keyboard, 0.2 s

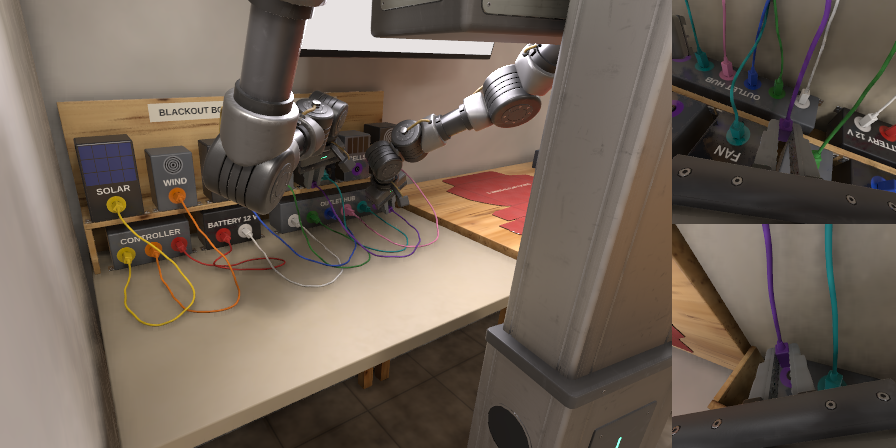R 156 398 1110, 17 79 59, -73 50 -46, 14. L -52 282 960, -16 83 53, -83 18 -53, 14. Base. Camera 437, 1 38 93, 100 -2 0

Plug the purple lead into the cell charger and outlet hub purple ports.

R> a7 w11 x14 L> x14
